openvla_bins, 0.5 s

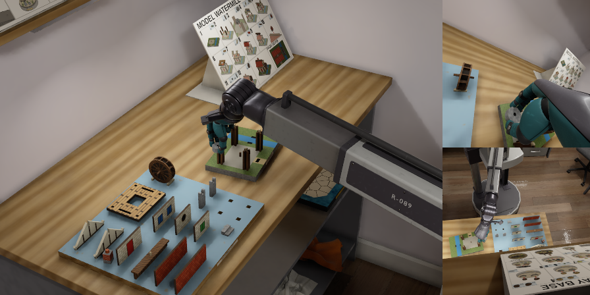R -10 -7 1788, 1 83 55, -39 -51 77, 24, tips 15 27 122, 24 65 123, 6 67 123, -8 28 64, -17 31 56. Base. Camera 1954, -2 -83 -56

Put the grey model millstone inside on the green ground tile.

166 100 166 127 75 92 25 128 128 128 128 128 128 128 128 128 128 128 128 128 128 128 128 128 128
